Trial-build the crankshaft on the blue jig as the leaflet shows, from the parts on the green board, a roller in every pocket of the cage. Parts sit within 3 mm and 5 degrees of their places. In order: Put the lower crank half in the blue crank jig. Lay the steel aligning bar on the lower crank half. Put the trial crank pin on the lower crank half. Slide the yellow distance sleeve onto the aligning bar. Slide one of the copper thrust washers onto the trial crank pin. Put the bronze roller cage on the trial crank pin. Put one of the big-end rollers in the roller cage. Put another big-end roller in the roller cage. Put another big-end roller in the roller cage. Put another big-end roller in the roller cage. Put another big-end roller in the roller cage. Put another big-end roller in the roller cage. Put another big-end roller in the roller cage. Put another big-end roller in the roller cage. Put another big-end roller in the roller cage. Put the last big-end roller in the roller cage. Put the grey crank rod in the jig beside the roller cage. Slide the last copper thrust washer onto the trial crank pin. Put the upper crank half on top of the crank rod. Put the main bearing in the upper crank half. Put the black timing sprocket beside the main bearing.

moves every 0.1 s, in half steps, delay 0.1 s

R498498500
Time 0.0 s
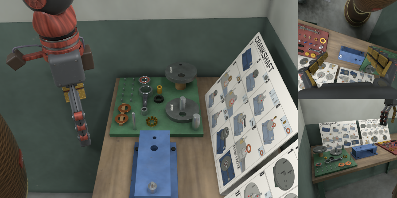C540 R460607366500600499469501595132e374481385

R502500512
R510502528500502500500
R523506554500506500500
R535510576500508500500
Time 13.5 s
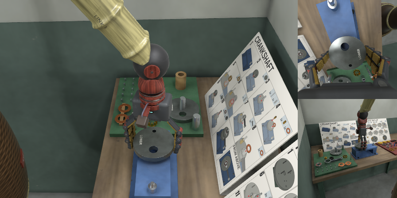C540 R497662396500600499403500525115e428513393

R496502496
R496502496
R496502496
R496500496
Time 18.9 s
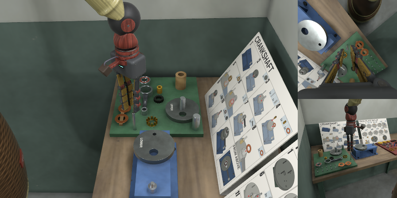C540 R481651429500600499425501567023e414503409

R500552498
R498564498
R502552498
R496542498
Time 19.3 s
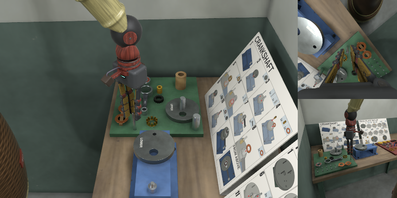C540 R482661429500600499425501567023e419508410

R496530498
R498518498
R498510498
hold
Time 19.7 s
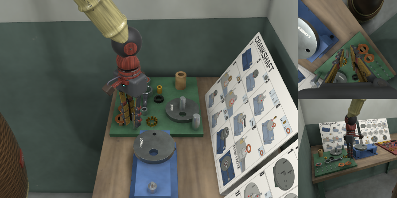C540 R481667429500600499425501567023e422512412

hold
R500496498502500500477
hold
hold
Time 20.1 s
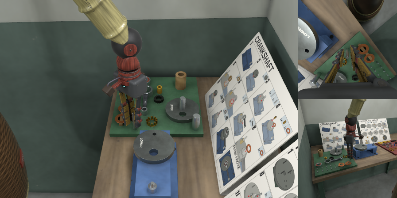C540 R481668429500600499425500566023e423513412

hold
R498498498
hold
hold
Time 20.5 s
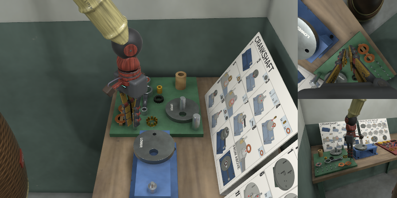C540 R481668429500600500425500566008e423513411

hold
hold
hold
hold
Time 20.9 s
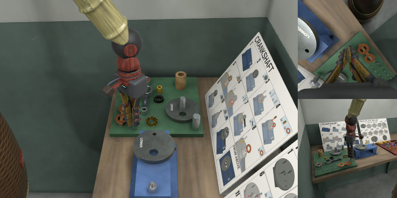C540 R481668429500600500425501567006e423513411

hold
R496484498
R496470498
R496460498
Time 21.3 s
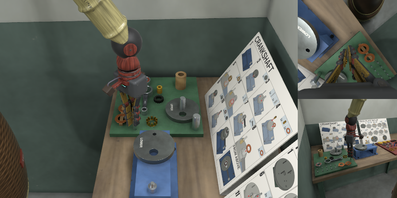C540 R482666429501600500425501567006e422512411

R498456496
R506454488500504500500
R516452476500512500500
R522446464500520500500
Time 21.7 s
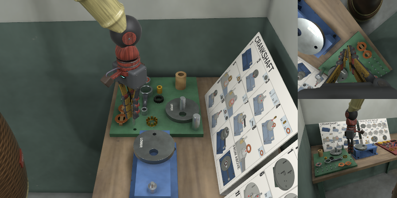C540 R482658427500600500427501568006e418508409

R533432454500524500500
R541426441500532500500
R543432433500536500500
R545460433500536500500
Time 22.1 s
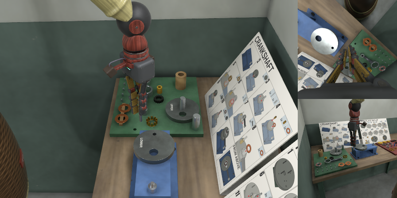C540 R489645417500600500441500581005e415503403

R541492439498534500500
R531512454498526500500
R520514470498516498500
R508506486500508498500
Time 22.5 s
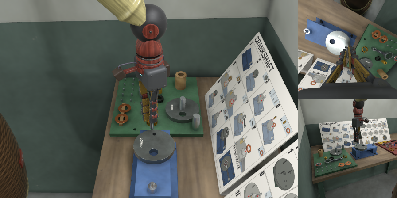C540 R497644406500600500460500592005e418504398

hold
hold
R498496500
hold
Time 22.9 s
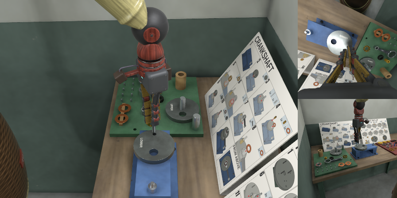C540 R498644405501600500462500592005e419505397

hold
hold
R498496500
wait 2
R498498502
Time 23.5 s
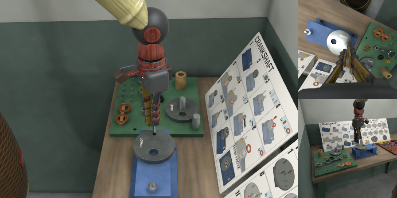C540 R498644405500600500462500592005e420505397

R498502502498500500500
R498504502
R498506500498500500500
R498506500
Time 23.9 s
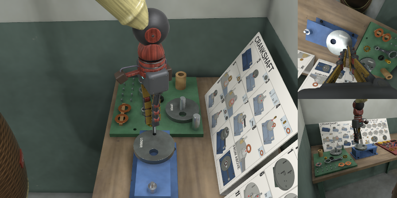C540 R498645406500600499462501592005e420505398

R498508498
R498508498
R498508500
R498508500
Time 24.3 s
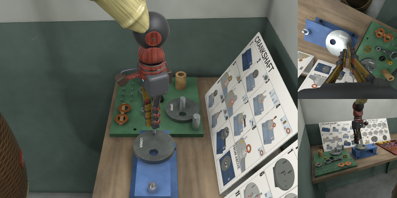C540 R498648405500600499462501592005e421506398

R496508500
R496508498
R498508500
R498508500
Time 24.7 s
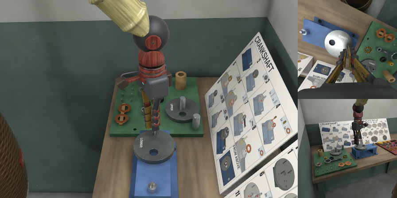C540 R498650405500600499462501592005e422507398

R498508500
R498506498
R498506498
R498506500
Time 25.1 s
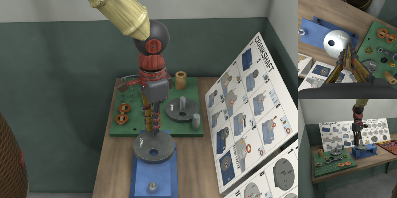C540 R498652405500600499462501592005e423509398

R498508500
R498506500
hold
hold
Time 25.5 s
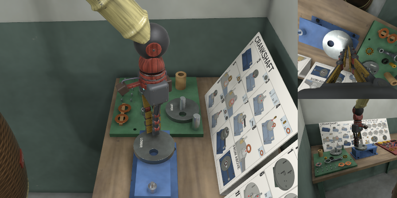C540 R498654406500600499462501592005e424510398

R498498500500500500516
hold
hold
hold
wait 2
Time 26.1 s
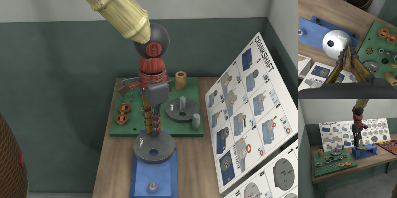C540 R498654406500600498462501592010e425510398

R498496498
hold
hold
hold
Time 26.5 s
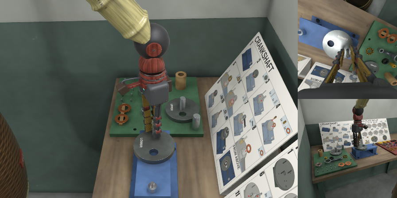C540 R498654405500600499462501592022e425510398

hold
hold
hold
R498474500
R498450500
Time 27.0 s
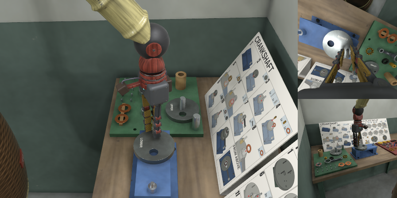C540 R498654405500600499462501592022e425510398

R498428500
R498426502
R520436514
R546458531500502502514
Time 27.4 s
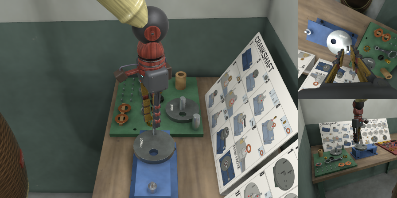C540 R498642406501600499462502592022e419504398

R571496547
R587526557502504500500
R589548559502504500500
R585554557
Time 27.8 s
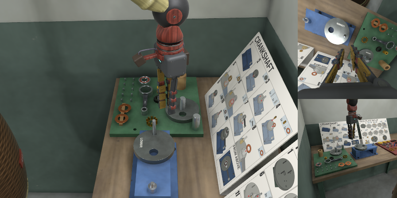C540 R511640414499600499464501593023e427510402

R571552551500502498500
R559546543502502498500
R542534531502502498500
R528524518
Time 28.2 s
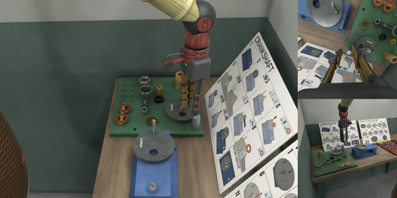C540 R527651425498600499465501594036e440525408

R512512508
hold
hold
R498496498
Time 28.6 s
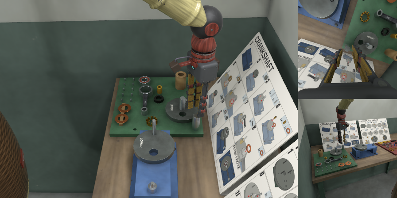C540 R531655428499600499466500594036e443530409

hold
hold
R498518500
R498538500
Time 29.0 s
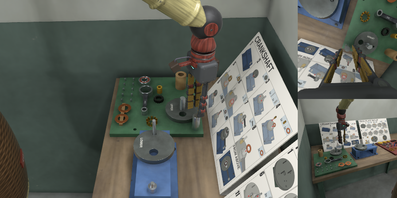C540 R531655428499600499466500594036e443530409

R496546500500502500500
R500536500
R498526498500500498500
R498520498
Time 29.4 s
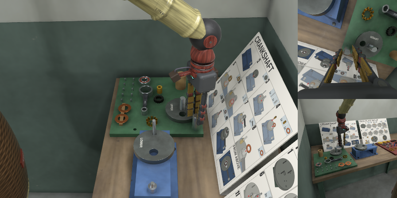C540 R531664428499600499466500594036e446534410

R498512498
R498506500
R498502500
hold
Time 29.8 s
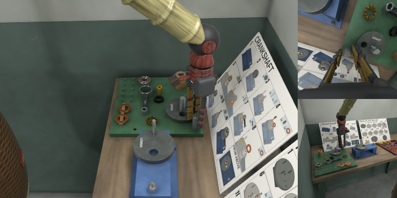C540 R531667428500600499466501594036e446536410

R496498498500500500476
R498496498
R498496498
hold
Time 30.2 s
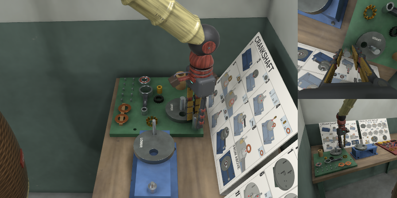C540 R531667428500600499466501594033e446536410

hold
hold
hold
hold
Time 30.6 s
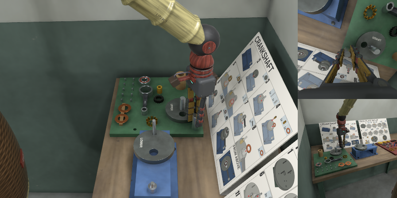C540 R531667428500600499466501594023e446536410

hold
hold
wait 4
R496496498
hold
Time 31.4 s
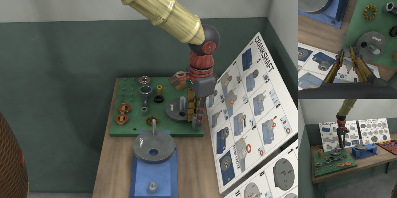C540 R531667428500600499466501594022e446536410

hold
hold
R498482498
R496468496
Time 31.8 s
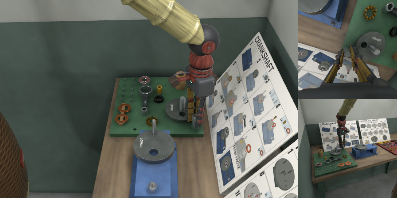C540 R531667428500600499466500594022e446536410

R490456488500502500500
R476452476500506500500
R463444460500508500500
R453432445500510500500
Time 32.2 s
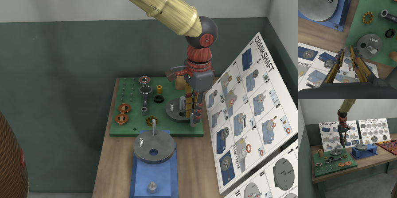C540 R528659424500600499468501595022e443531409

R445422435500512500500
R439418429500514502500
R435420425500516502500
R433428425500516502500
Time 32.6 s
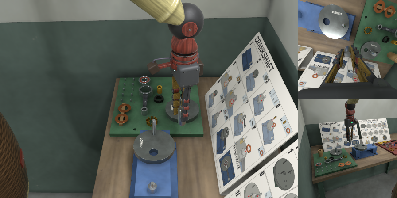C540 R516644411501600500477500597022e432515401

R429454421498516502500
R429486419498516504500
R439526431500514504500
R455546447500510502500
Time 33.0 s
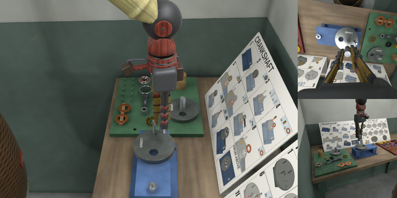C540 R502638395500600500488500599022e420504393

R468546466498508500500
R478530478
R486510490
hold
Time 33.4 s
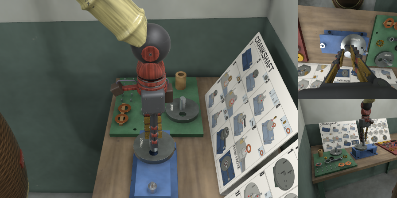C540 R497646389500600500493500600022e420505390

hold
hold
R500496500
hold
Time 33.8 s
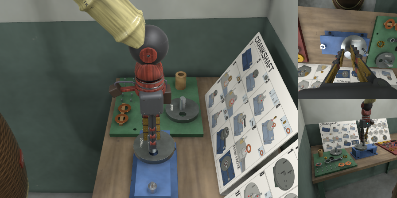C540 R496647388500600499493501600022e420505390

R498496500
R498496502
hold
hold
R498496500
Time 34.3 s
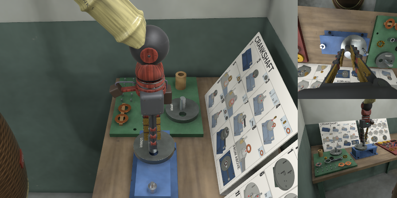C540 R497647389500600499493501600022e420505390

hold
R498498500
R498500500
R498502500500500502500
R500504500
R500506500
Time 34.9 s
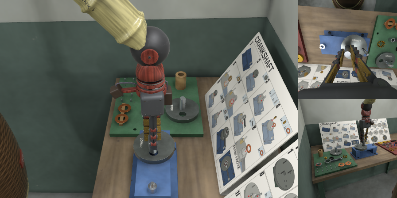C540 R497648388499600499493501600022e421506390

R498506500
R496506500
R496506500
R498508500
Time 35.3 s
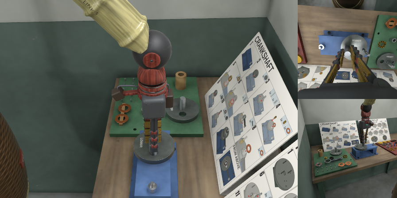C540 R497650388499600500493500600022e422507389

R498508500
R498506500
R498506500
R498504500
